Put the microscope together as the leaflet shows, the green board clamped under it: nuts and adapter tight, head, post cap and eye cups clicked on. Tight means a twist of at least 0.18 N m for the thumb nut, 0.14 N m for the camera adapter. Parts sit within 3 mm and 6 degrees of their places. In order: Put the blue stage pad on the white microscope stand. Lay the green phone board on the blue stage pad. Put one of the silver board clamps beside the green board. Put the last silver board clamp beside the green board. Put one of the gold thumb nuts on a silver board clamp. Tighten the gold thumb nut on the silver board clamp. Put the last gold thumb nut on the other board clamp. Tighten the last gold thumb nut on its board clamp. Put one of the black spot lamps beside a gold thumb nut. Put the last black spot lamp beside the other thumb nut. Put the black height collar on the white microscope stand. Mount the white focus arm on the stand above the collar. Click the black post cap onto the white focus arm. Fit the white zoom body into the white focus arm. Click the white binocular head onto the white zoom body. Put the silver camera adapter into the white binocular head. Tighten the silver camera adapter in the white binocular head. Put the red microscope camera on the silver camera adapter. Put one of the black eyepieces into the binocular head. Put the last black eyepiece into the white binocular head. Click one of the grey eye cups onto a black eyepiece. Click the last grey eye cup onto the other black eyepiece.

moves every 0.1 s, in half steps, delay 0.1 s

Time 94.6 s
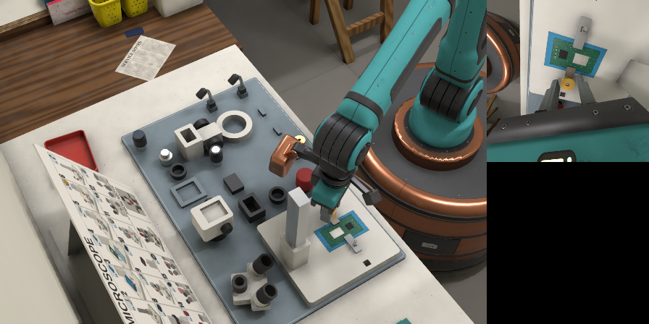C553 R541788428501600500457501410033

R500498502500400500500
R500496502500418500500
R500496502500446500500
R500496502498472500500
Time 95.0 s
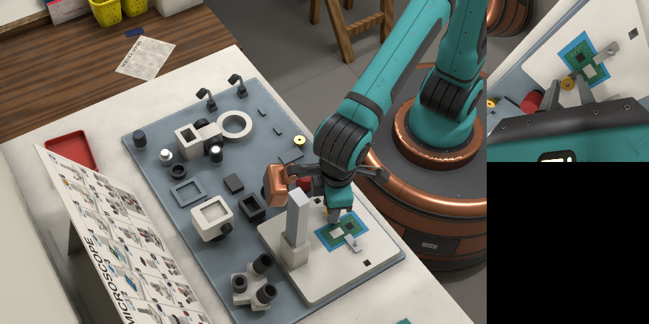C553 R541788428501600501517501402033

hold
hold
hold
R500498502500500500467
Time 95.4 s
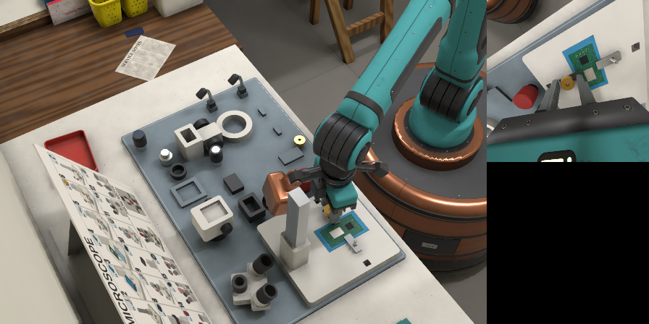C553 R541788428500600500530500404033

hold
hold
hold
R502498502500504500500
R502496502500526500500
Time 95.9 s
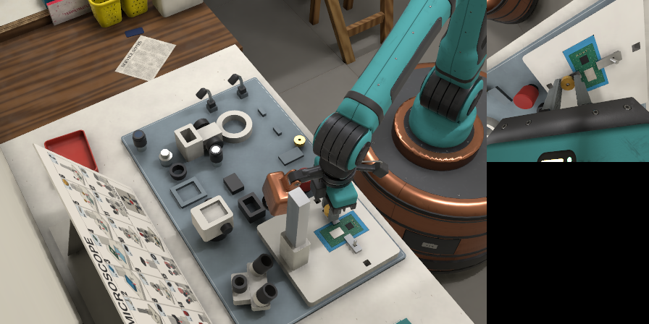C553 R541788429501600500530500404024

R502496502500554500500
R502496504500582500500
R502498504500600500500
R502498504500608500500
